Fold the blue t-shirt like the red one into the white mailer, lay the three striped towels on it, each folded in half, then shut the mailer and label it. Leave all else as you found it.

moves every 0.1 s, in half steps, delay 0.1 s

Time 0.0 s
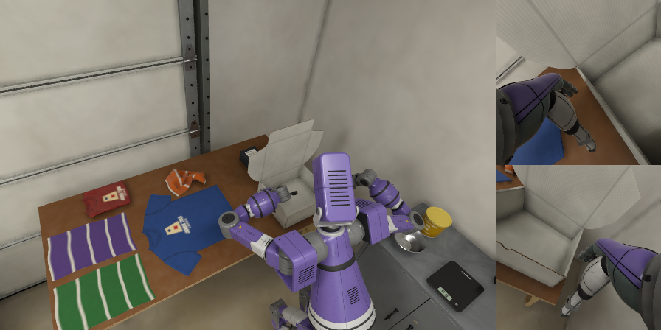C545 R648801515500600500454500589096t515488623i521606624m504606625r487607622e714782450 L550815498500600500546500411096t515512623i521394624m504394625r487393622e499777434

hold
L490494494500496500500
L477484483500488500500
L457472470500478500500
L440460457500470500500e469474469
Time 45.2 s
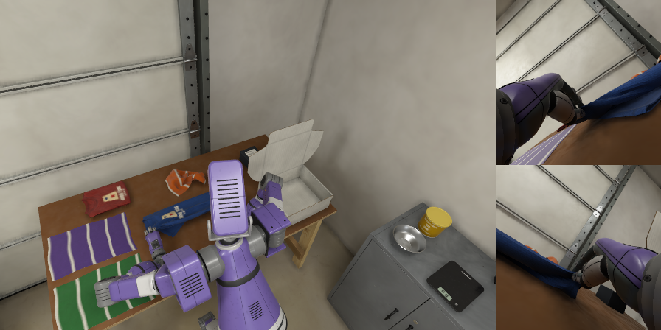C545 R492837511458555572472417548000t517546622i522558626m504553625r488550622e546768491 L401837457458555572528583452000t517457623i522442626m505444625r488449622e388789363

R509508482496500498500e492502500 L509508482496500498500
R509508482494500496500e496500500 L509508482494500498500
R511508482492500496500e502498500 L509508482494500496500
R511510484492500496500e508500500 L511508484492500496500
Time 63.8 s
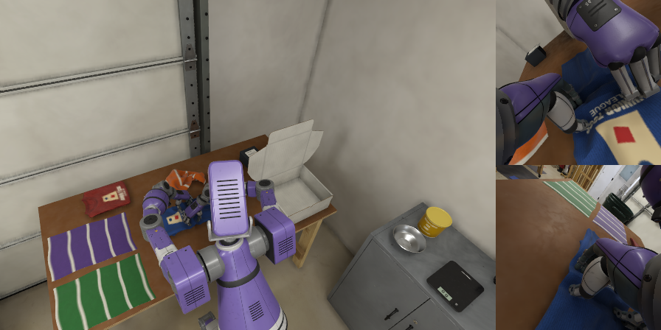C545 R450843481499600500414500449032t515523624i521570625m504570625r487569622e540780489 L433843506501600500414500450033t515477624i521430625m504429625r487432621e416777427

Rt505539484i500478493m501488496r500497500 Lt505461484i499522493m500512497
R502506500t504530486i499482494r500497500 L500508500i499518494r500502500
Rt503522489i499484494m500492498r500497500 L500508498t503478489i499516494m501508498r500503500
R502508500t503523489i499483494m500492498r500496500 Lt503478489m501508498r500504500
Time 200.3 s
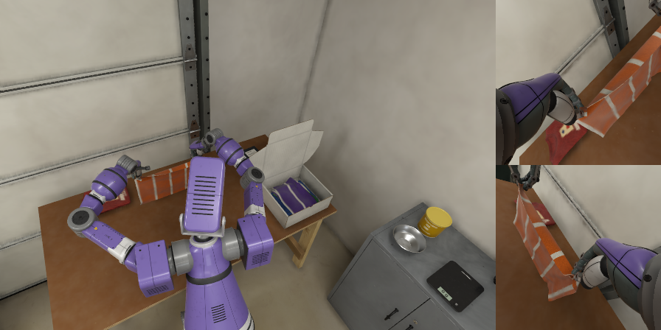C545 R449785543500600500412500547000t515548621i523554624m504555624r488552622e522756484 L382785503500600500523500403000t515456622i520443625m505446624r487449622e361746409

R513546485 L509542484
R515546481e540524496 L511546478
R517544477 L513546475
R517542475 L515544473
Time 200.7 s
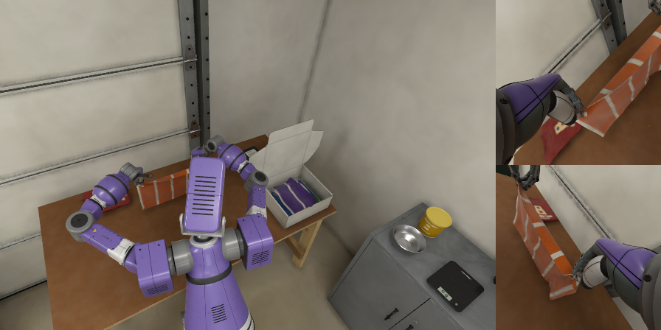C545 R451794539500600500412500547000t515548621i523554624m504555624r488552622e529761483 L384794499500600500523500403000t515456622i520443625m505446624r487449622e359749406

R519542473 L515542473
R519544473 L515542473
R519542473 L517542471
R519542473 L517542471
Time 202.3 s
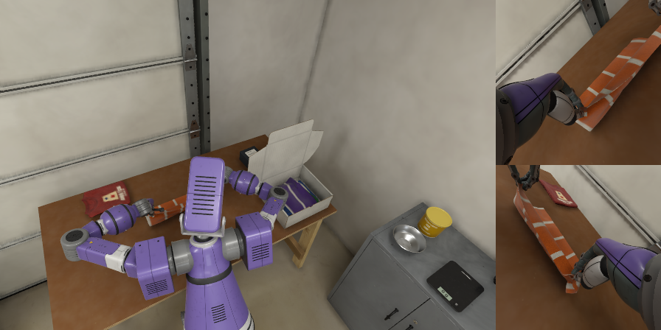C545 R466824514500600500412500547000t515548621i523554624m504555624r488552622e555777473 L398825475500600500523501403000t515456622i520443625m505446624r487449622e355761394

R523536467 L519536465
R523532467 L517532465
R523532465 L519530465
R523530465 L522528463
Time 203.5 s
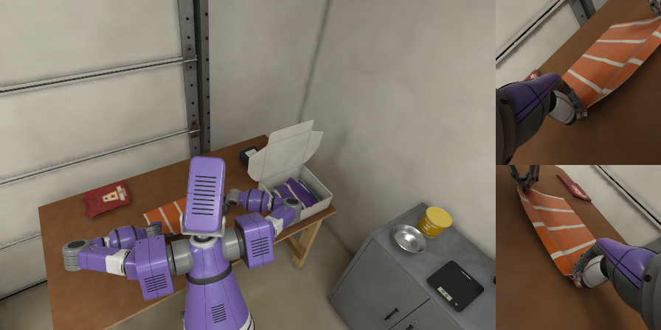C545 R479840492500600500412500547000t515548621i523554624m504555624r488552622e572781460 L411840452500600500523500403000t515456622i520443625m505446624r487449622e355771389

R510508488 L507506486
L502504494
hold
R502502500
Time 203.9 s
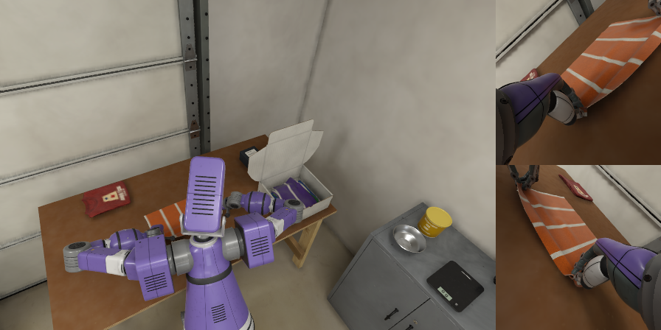C545 R480841490500600500412500547000t515548621i523554624m504555624r488552622e573781459 L412841451500600500523500403000t515456622i520443625m505446624r487449622e355772388

R502500500
R502490500 L500498502
R500480500 L502494504
R500476500 L502492506
R500478500t505527484i497481491
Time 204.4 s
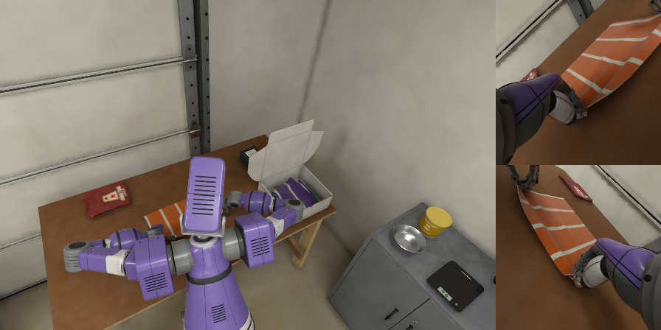C545 R480838490500600500412500547000t515548621i523554624m504555624r488552622e573780460 L412841451500600500523500403000t515456622i520443625m505446624r487449622e355772389

R500486500t504518491i497486494m500495498r500502500 Lt503477488i500517493m500505497r500498500
R500494502t502500499i499498498m500501500r500506500 Lt501496498i501505498m500498500r500493500
Rt501486503i500506500m500506501r500509500 Lt500510502i501497500m499493501r500492499
Rt501483504i500507501m501507502r500508500 Lt499512502i500496500m499493501r500491500
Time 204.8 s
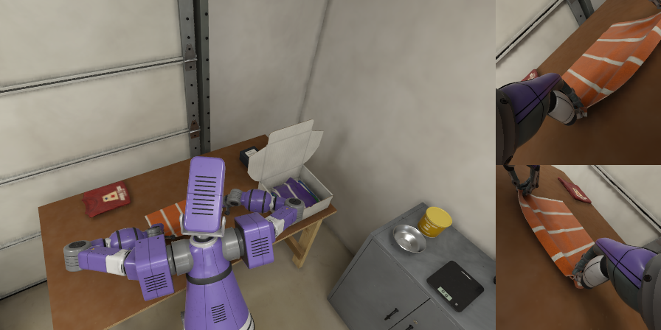C545 R480836490500600500412500547000t514547621i521555624m504556624r488555622e573779460 L412840451500600500523500403000t516457622i521443625m505444624r487445622e355771389

Rt502483503i499507501m501505501 L500498500t499513502i500495500
Rt500492501i500503501m500502500 Lt499506501i500497500
Rt500499500 Lt500501500i500499500
Rt500499500i500502500m500502500r500503500 Lt500502500i500498500m500497500r500497500
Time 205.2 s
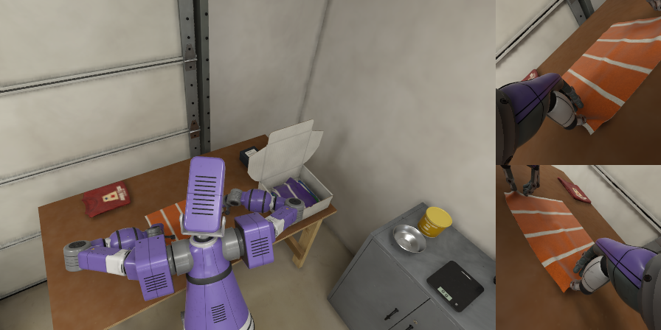C545 R480836490500600500412500547017t515530624i521562626m504562625r488562622e573779460 L412840451500600500523500403016t515469624i521438625m504438625r487438622e355771389

Rt500494500i500507500m500507500r500508500 Lt500507500i500493500m500492500r500492500
hold
Rm500505500
hold
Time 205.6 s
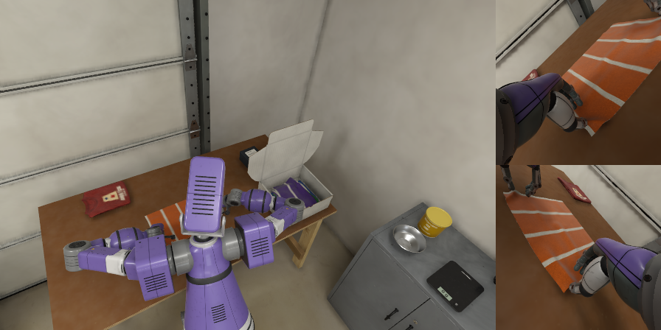C545 R480836490500600500412500547029t515525624i521569626m504569625r487570622e573779460 L412840451500600500523500403030t515475624i521431625m504430625r487430622e355771389

hold
R500498500t500498500i500502500m500502500r500502500 L500498502t500502500i500498500m500499500r500498500
R502486500 L498488504498504500500
R504472500t500498500i500502500m500502500r500502500 L494476508496510500500t500503500i500497500m500498500r500497500
R506456498t500496500i500504500m500504500r500504500 L492460512492516498500t500504500i500496500m500496500r500496500
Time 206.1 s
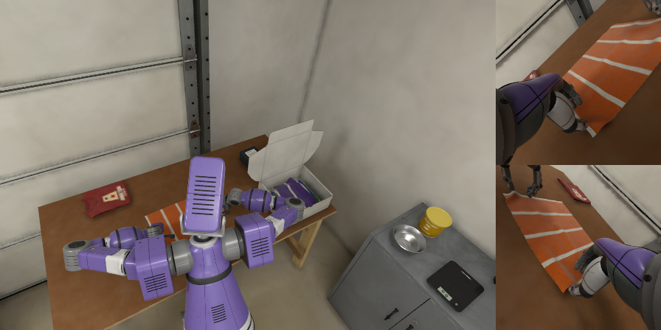C545 R480833490500600500412500547033t515523624i521571626m504571625r487572622e574778460 L412838452500600499520499402033t514477624i521429625m504429625r487428622e355770388

R506444496t500498500i500502500m500502500r500502500 L489448518490520498500t501502500i500497500m500497500r500498500
R500444494500494500500t500496500i500504500m500504500r500504500e506472506 L489444526494520500500t501503500i500497500m500496500r500497500
R496452492500488500500t500498500i500502500m500502500r500502500 L491448534500520500500i500498500e496464502
R490460492500486500500t500497500i500503500m500503500r500503500 L492450540502520500500t500503500i500497500m501497500r500497500
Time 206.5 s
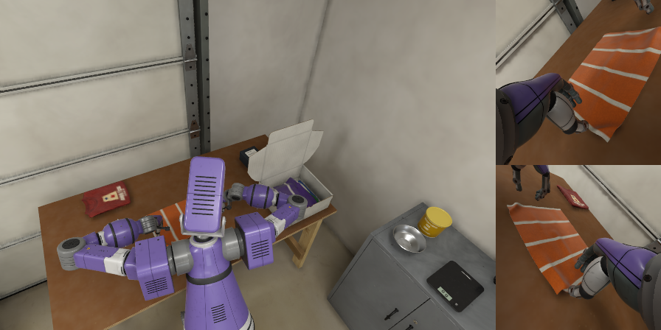C545 R480822489500600500410500544040t515519624i521575626m504575625r487575622e575773461 L410827457500600495506495400040t515481624i521425625m503425625r487425622e354762387

R486460489500486500500 L492448544504522500500t500503500
R487462487500484500500t500497500i500502500m500502500r500502500 L494450546504522498500t500503500i500498500m500498500r500498500
R487462487500484500500i500502500m500502500 L492452544504520498500t500503500i500498500m500498500r500498500
R486462489500484500500t500497500i500502500m500502500r500502500 L492450546504520500500i500498500r500498500
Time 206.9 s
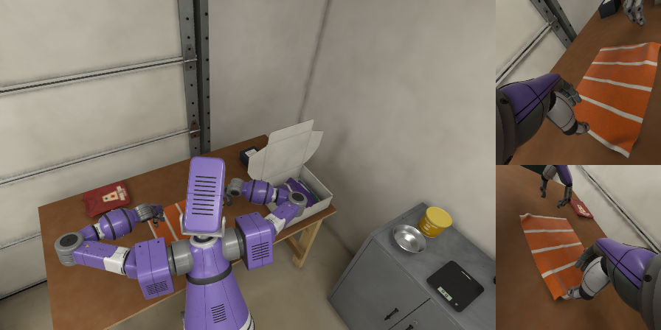C545 R478814487500600501406500533045t515517624i521577626m504577625r487577622e573770463 L409816466500600497490497401046t515484624i521423625m504422625r487422622e354757389

R486464489498486500500i500502500m500502500r500502500 L492452544504520500500t500502500i500498500m500498500r500498500
R488470492498488500500r500502500 L494458538504516500500
R492478494500490500500m500501500 L497470526502512500500
R496488496 L497484514
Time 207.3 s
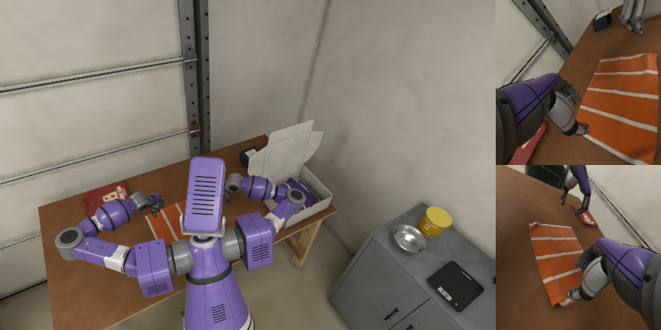C545 R475808485500600500403500525049t514515624i521579626m504579625r487580622e571769465 L407808474500600499479499402050t515485624i521421625m504421625r487421622e354754392

hold
hold
hold
R492506496500494500500 L506506506500506500500
R482514491500486500500 L511514516500514500500
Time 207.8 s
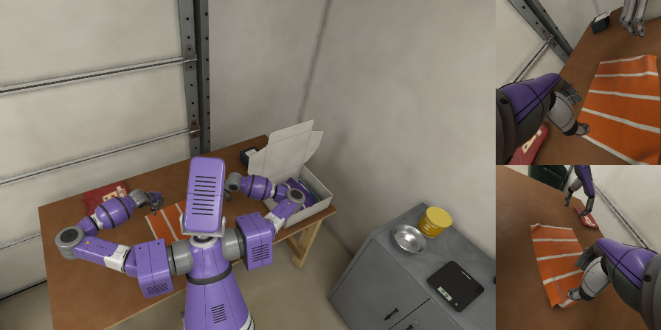C545 R475808484500600500403500523049t514515624i521579626m504579625r487580622e571769465 L408807475500600500476500403050t515485624i521421625m504420625r487421622e355754393

R471522487500478500500 L519524529500524500500
R463528482500470500500 L522528537500532500500
R457530478500466500500 L524530539500536498500e516506547
R457530478500468500500 L524532539502536498500e516506545
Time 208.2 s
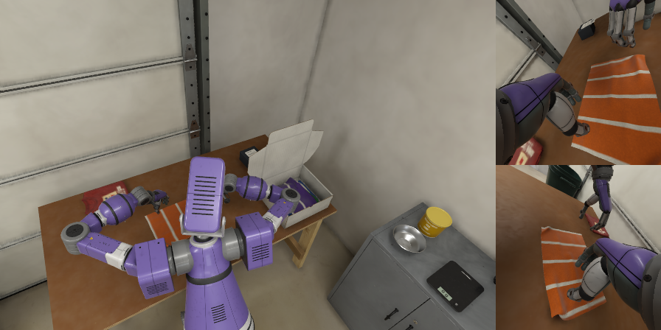C545 R468813481500600500400500503049t514515624i521579626m504579625r487580622e564773469 L412813482500600499456499410050t515485624i521421625m504420625r487421622e357756401

R459530480500468500500 L524530539502534500500
R459530478498468498500 L526530539500534500500
R459530478500468500500e453516518 L526530539500536500500
R459530478500466500500e451514518 L524532539500536500500
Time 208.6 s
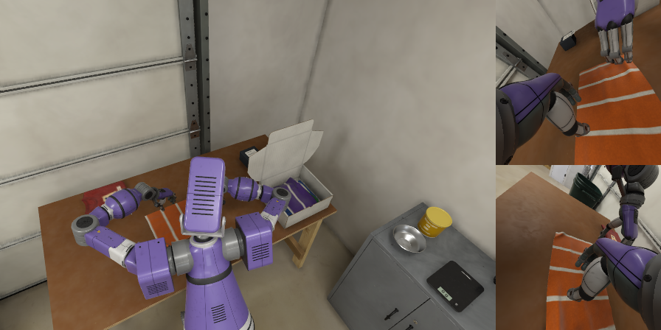C545 R459819476501600500402501480049t514515624i521579626m504579625r487580622e554777473 L417819490500600499435499424050t515485624i521421625m504420625r487421622e361759411

R459532480500466500500 L526532539502534500500
R459536478500468500500 L529538535502534500500
R459546476500472500500 L533548531502530500500
R461554478500478500500 L533554527500524500500
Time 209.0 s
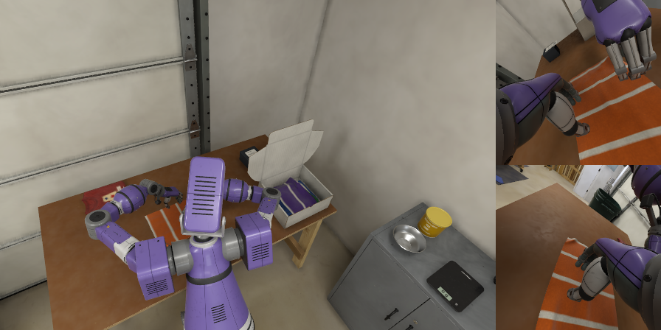C545 R450827472501600500409501458049t514515624i521579626m504579625r487580622e544782476 L423827497500600500419500441050t515485624i521421625m504420625r487421622e369765421

R469564483500484500500 L531562519500518500500
R479566487500488500500 L523566513502512500500e529536523
R488558494 L512560506502506500500e521530515
R494542498 L504542502e512520506
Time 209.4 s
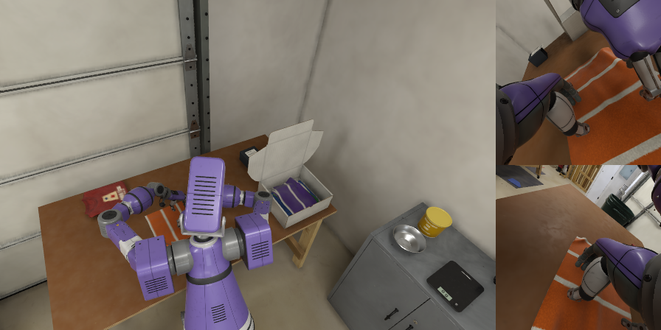C545 R445840469501600500414501450049t514515624i521579626m504579625r487580622e537788475 L428840501500600500414500450050t515485624i521421625m504420625r487421622e375773427

R500524500 L500524500
hold
hold
R500500500
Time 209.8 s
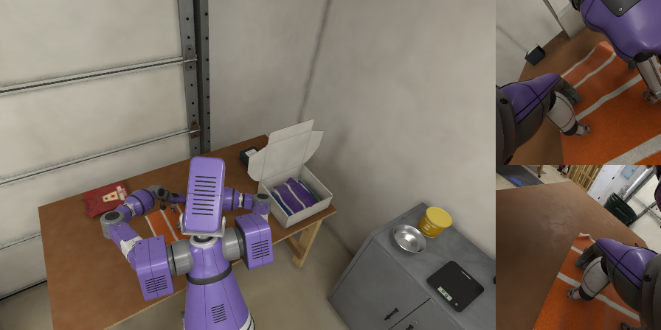C545 R445843469501600500413501450049t514515624i521579626m504579625r487580622e537790474 L428843501500600500414500450050t515485624i521421625m504420625r487421622e376774427

hold
R500502500 L500502500
R500506500 L500506500
R500508500 L500508500
R500508500 L500506500
R500508500 L500508500
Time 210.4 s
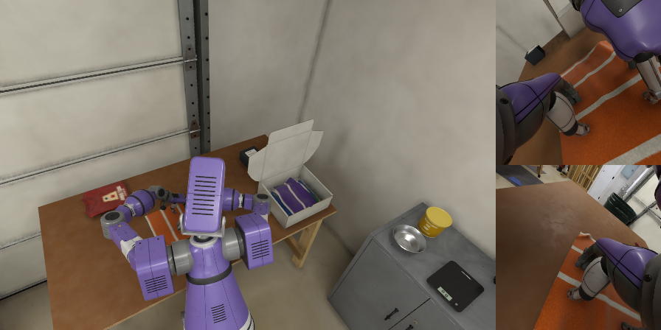C545 R445844469501600500413500450049t514515624i521579626m504579625r487580622e537790474 L428844501500600500414500449050t515486624i521421625m504421625r487421622e376775427

hold
Ri499502500
hold
Rt501500500m500501501
Rm500502501
Ri500502500
Li500499501
Rt501499500 Lt500499500m500499501
hold
Rm500503501
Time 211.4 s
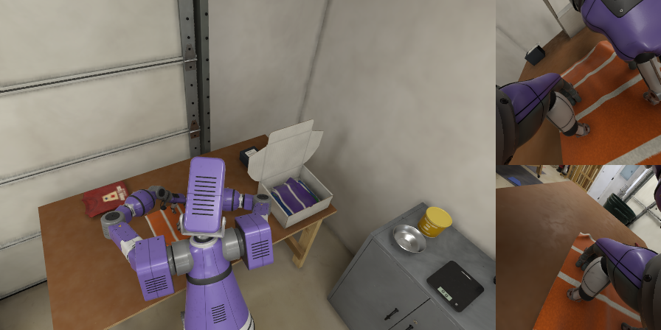C545 R445844469500600500413500450049t515514624i521579625m504578625r487580622e537790474 L428844501500600501414501449050t515486624i521421626m504421625r487421622e376775427

Rt500501500i501500500m500500501r500498500 Lt500497500i500502500m500501500r500502500
Rt500504500i500498500m500499500r500494500 Lt500496500i500503500r500506500
Rt501518497i500490499m500495499 Lt501483498i500510498m500505499r500507500
R502506500t502532492i499483497m500491498 Lt502471494i499517497m500509498
Rt503537488i500479495m500488497r500497500 Lt503467490i499520495m500511497r500504500
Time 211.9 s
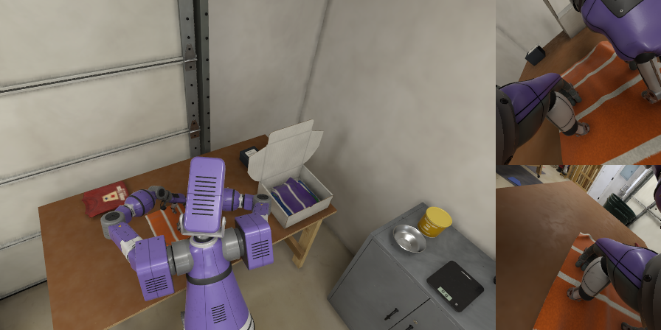C545 R445844469500600500413500450037t516523623i521574625m504576625r487574622e537791474 L428844501500600501414501449038t515479624i521427625m504424625r487426622e376775427

Rt503528490i500482496m500488498r500494500 Lt503471489i499518495m500512497r500506500
R500504500t501510497i500490498m500491499r500492500 Lt501487495i500511497m500508499r500508500
R500504500t500498503i500495500m500495501r500491500 Lt499502502i500504500m500503501r500507500
R500506500t499494504i500497501r500492500 L498504500t499507504i500502501m500501502r500506500
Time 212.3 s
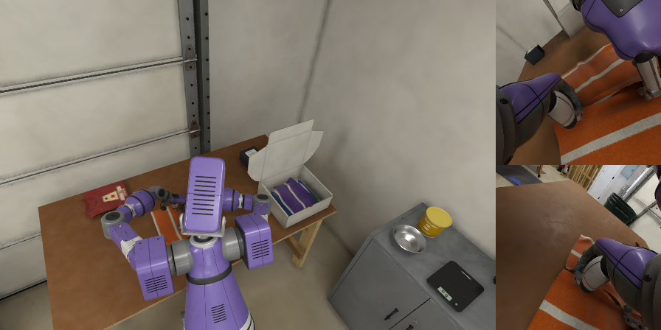C545 R445845469501600500413500450000t517548617i521560623m504563623r487568622e537791474 L428845501500600500414500449000t517453617i520440622m504437622r487434622e376775427

Rt499491504i500500501m500500501r500494500 L498506500t499509505i500500502r500505500
Rt499491504m500500501r500495500 Lt499509504r500504500
Rt499493503i500502501 L498508498t499507503r500504500
Rt499495502m500500501r500498500 Li501498501m500500501
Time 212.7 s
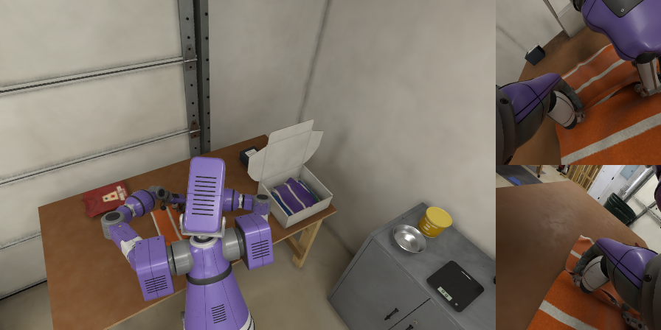C545 R445845469500600500413500450006t516540621i521559623m504562624r487560622e537791474 L428844501501600501414501449007t516462622i520442624m504437624r487439622e376775427

Rt499494501i500503501m500501501r500501500 Lt499505501i501497501m500499501r500500499
Rt499491502i500506502m500504502r500505500 Lt499508502i501494501m500497501r500495500
Rt499489502i500508502m500506501r500508500 Lt499510502i500491501m500496501r500492500
R502506502t500490502i500508502r500507500 L498508500t499510502m500495501r500492500
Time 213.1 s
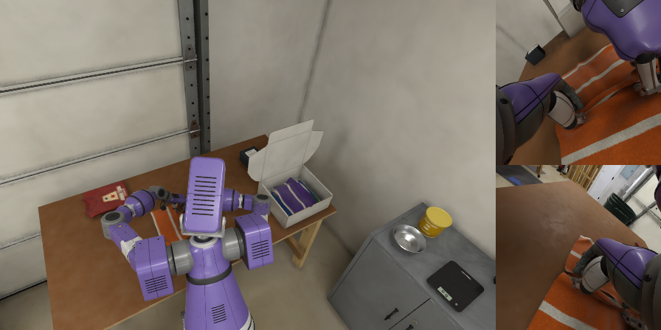C545 R445844469500600500413500450011t515535623i521560624m504562624r487562622e537791474 L428844501500600501414501449011t516465622i521440624m504437624r487438622e376775427

Rt500490502i500508501m500506501 Lt499511502i500492501
Rt500492501i501508501m500504501r500502500 Lt500511502i500494501m500496501
Rt500493501i501507501 L498508498t500510502i500495501
Rt500498501i501503501m500501501r500498500 Lt500505502i500497501m500499501r500501500
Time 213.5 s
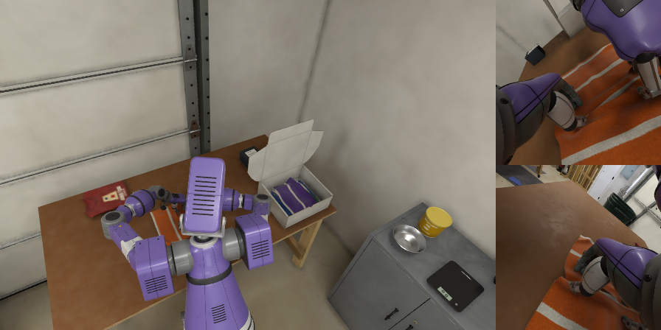C545 R445844469501600500413500450025t515527624i521567625m504568625r487567622e537790474 L428844501500600501414501449022t515470623i521433625m504433625r487432621e376775427

R502506500t500503501i500498501m500497501r500496500 L498508498t500500501i500502501m500504501r500504500
Rm500496501 Li500504500m500504500
Rt500503500i500499500m500499500r500497500 L498508498t500499500i500505500
Rt502518495i499490497m500495498r500496500 Lt501490497i500506498m500503498r500505500
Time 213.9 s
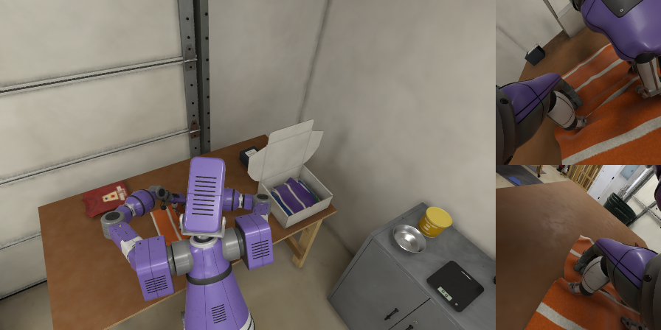C545 R445844469500600500413500450022t515528625i521566626m504565626r487564622e537790474 L429844501500600501414500449020t515470624i521434625m504436625r487436621e376775427

R500508500500500500500t503528490i499484495m500492497r500496500 Lt502479493i500511497m500506498
R500506500t503526490 L498506500t503473490i500513495m500507497
Rt503525487i500485494m500491497r500497500 Lt504472486i499516494m500508497
R500504500 L500504500t503477488i499515494m500507497r500502500
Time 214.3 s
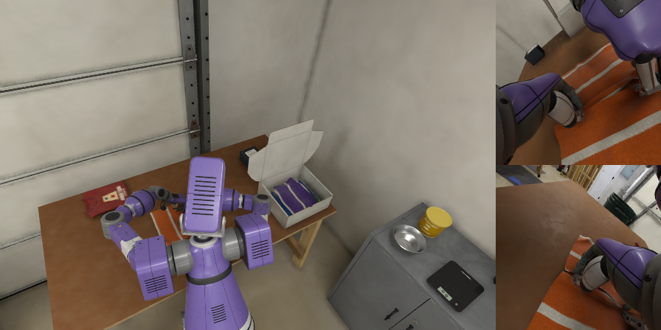C545 R445845469500600500413500450000t516544620i520557623m504559623r487560622e537791474 L428845501500600500414500449000t516454620i521442623m504442623r487440621e376775427

R500506500t503521489i499486495r500498500 L500506500t503480489i499514494m500506498
Rt502518491i499487496m501496499r500498500 Lt503482491i500513495m500504499r500502500
Rt501515493i499489496r500497500 Lt502485492i500513496r500502500
Rt501515494 L500508500t502485493r500502500
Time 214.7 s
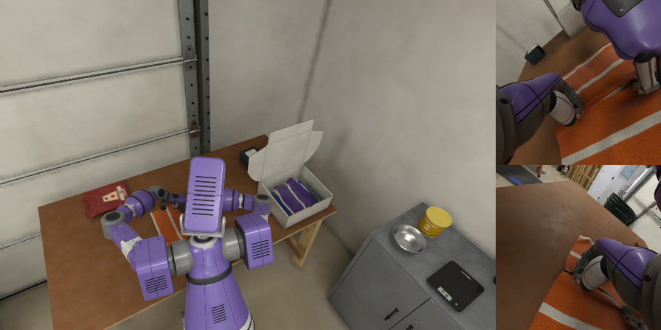C545 R445844469500600500413500450000t517545621i521557624m504556623r487557622e537791474 L428845501500600500414500449000t516453620i521442623m504444623r487442621e376775427

Rt503526486i498483493m500493497r500498500 Lt503477487i499518493m501506498r500502500
Rt503527485i498482492m500492497 L500508498t503475486i499518493m501507498
Rt503527484i499481492r500499500 Li499519492r500502500
Rt505527484 Lt503474485i498519492m500507497
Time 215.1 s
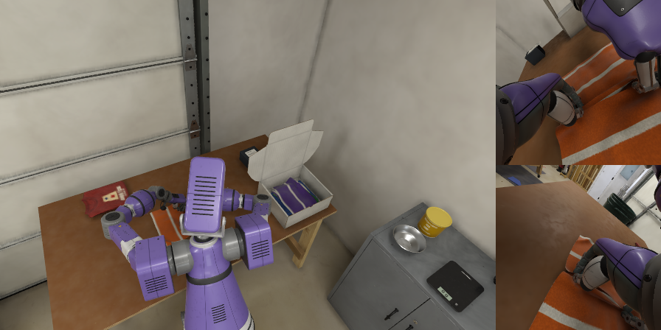C545 R445844469500600500413500450000t515546621i517557624m504556623r487555622e537791474 L428844501500600501414501449000t517453620i523442624m505446623r487444621e376775427

Ri502480492m501492497r500499500 Li496519492m500507497r500502500
Rm501491496r500499500 Lt502474485
Rt504528484 Li496520492
Rt503528483i497480491r500498500 L498508500r500501500
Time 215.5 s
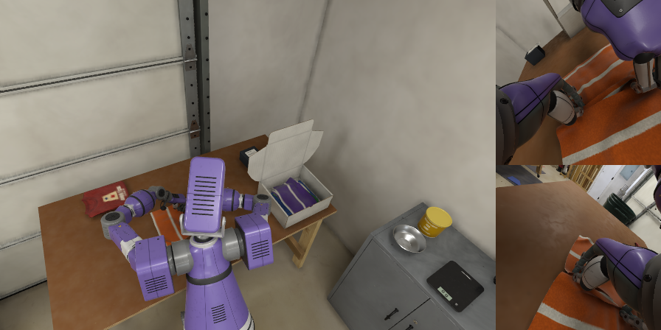C545 R445844469500600500413500450000t517546621i523556624m504550621r487554622e537791474 L428844501501600500414501449000t517452620i524442624m504447623r487446621e376775427

Rt503528483m500497499
Rt504526485i496480491 Lt503473484i496521491m501507497r500501500
Rm500496499 Lr500501500
Rr500499500
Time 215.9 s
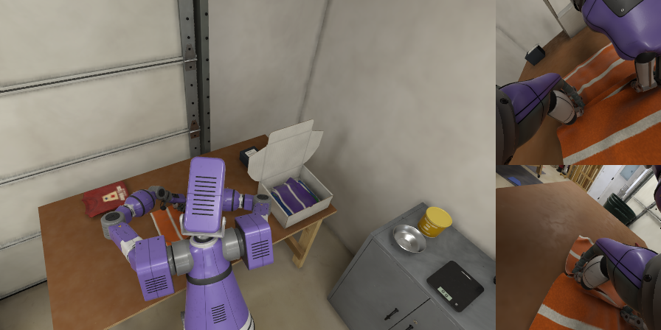C545 R445844469500600500413500450000t515550620i523555625m504550621r487552622e537791474 L429844500501600500414501449000t515452620i520441625m504448623r487447621e376775427

Ri496481491m500494498r500498500 Li502522490r500501500
Rt504517489
R502502502i497486493 L498508500i502523490
R502492502m502494497 L500498496
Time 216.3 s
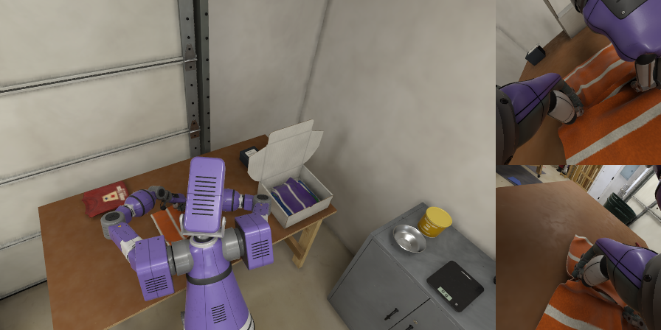C545 R445845469500600500413500450000t513558616i520549622m503550622r487551622e537791474 L428844501501600501414501449000t519452621i523442625m505449623r487448621e376775427

R500484502 L500490496m500506497r500501500
hold
Rm501493497 Lt503472483m500506497
hold
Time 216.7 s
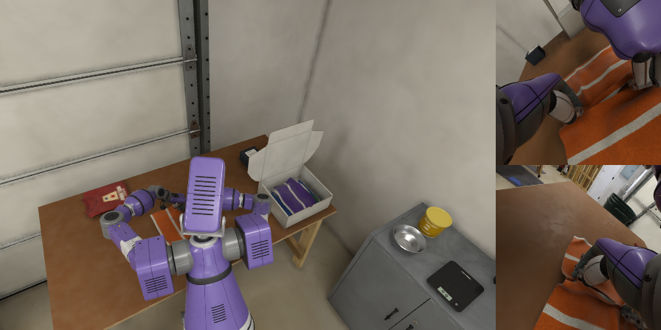C545 R445843469501600500413501450000t514558616i521549623m504551623r487550622e537790474 L428843500500600500414500449000t517452621i519442625m505449623r487449621e375775427

R500500500 L500500500
R500498500
R502492502t505513491i499487494m501494497
R502484502t503510493i499490496m501496498r500501500
R504482502t503500498i501496499m500500499r500504500
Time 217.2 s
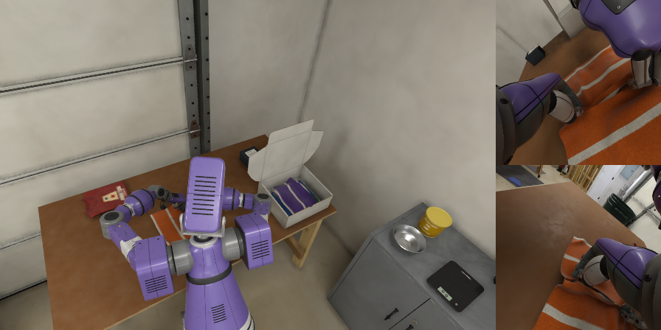C545 R445841469500600500413500450000t512558616i519549623m503551624r487550622e537789474 L428843500500600500414500449000t516451621i519442625m504449623r487449621e375774427

R504486502t502487503i503503503m501503501r500506500
R504492502t499472506i503514505m500511503r500511500
R502498502t498467506i501521505m499518503r500514500
Rt498467506i502521504
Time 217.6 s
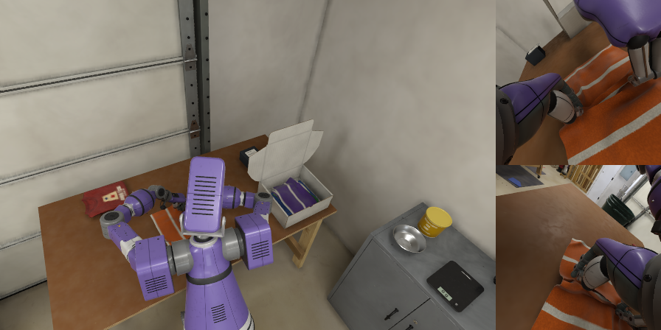C545 R446839470500600500413500450000t514544618i524557627m503557625r487561622e538788475 L428843500500600500414500449000t516451621i519442625m504449623r487449621e375774427

Rt499478503i500515501m500513501r500510500
R500508500t501493501i499505499m501505500
R500516500
R500520500t501500502i499500499
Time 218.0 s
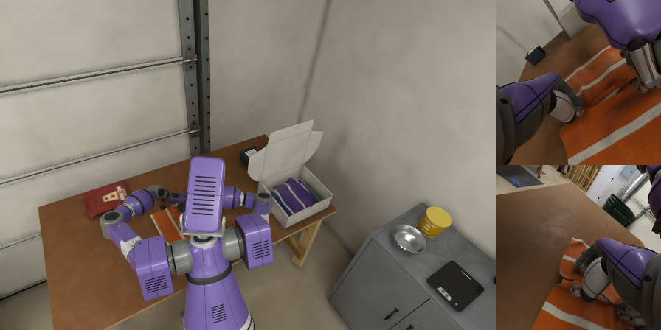C545 R446841470500600500413500450033t513523622i523571627m503570626r487571622e538789474 L428843500500600500414500449000t516451621i519442625m504449623r487449621e375775427

R500516500i499500499
R500510500t501500501
hold
hold
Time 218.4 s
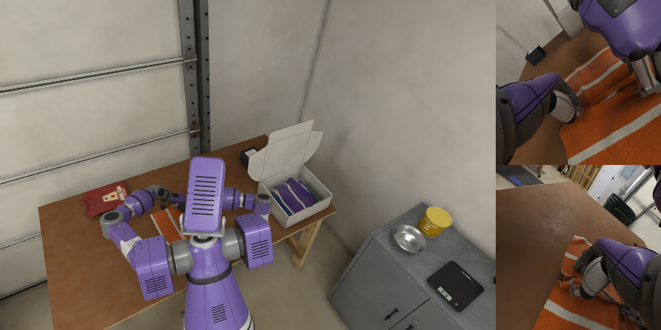C545 R446843470501600500413500450033t514523623i522571626m504570626r487571622e538790474 L428843500500600500414500449000t516451621i519442625m504449623r487449621e375775427

Rt501501501i499499499
R500502500
R500504500
R500506500
R500506500
R500508500
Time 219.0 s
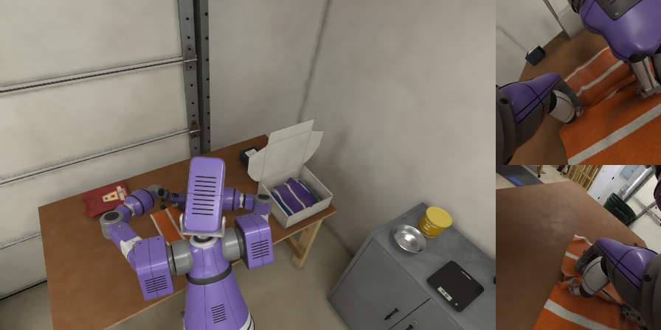C545 R446844470501600500413500450031t515524624i521570625m504570626r487571622e538791474 L428843500500600500414500449000t516451621i519442625m504449623r487449621e375775427

R500508500
R502508500
R502508500500500500500i500501500
Rt501500500
R502506500m501500500
hold
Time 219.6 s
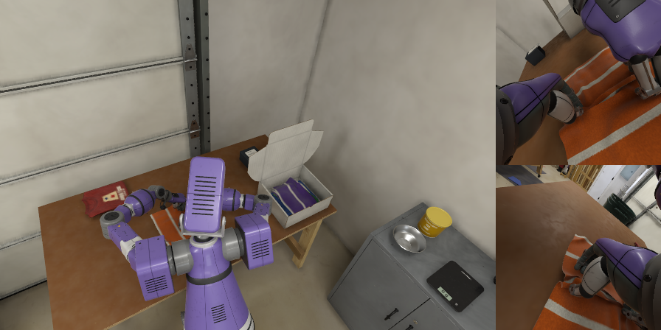C545 R446844470500600500413500450031t515523624i521570625m505570625r487571622e538791474 L428843500500600500414500449000t516452621i519442625m504449623r487449621e375775427

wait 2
Rt501503500i500498500m500497500r500496500
Rt501505500m500499500r500494500
Rt501513497i500493498m500497499
Rt502522494i500488497m500494498r500496500
Rt502521493i499488497r500497500
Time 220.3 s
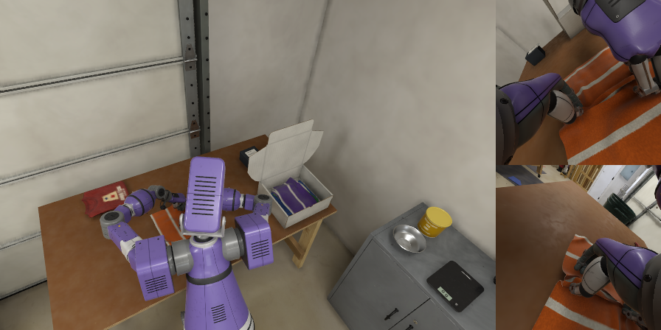C545 R446844470500600500413500450021t515530623i521566624m505568625r487566622e538791474 L428843500500600500414500449000t516452621i519442625m504449623r487449621e375775427

R500504500m500495499
Rt501507498i500495499m500496500r500497500
R500504500i500494499r500497500
R500506500t501507498m500497500r500497500
